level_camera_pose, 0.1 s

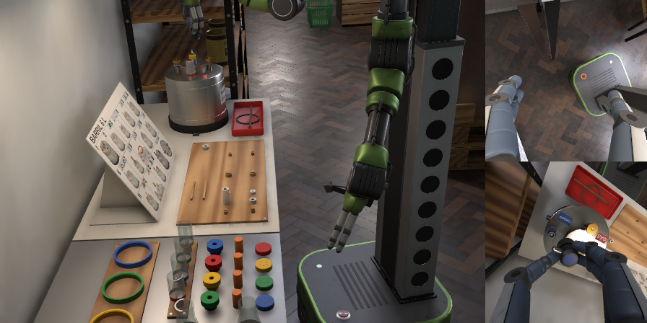R -208 531 2032, 4 100 -7, 53 -8 -85, 16, tips 0 -15 143, 12 17 146, -12 19 146. L 207 856 1219, -26 94 22, 36 -12 93, 126, tips 0 75 145, 12 -74 147, -12 -74 147. Base. Camera 868, -3 47 88, 100 6 0
R448633758504600493553492415016t500500500i500500500m500500500 L552714555474594522536488593126t500500500i500500500m500500500 B500500500

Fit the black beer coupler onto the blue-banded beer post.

R445641765503600494552493415002t500532483i500467482m500468483
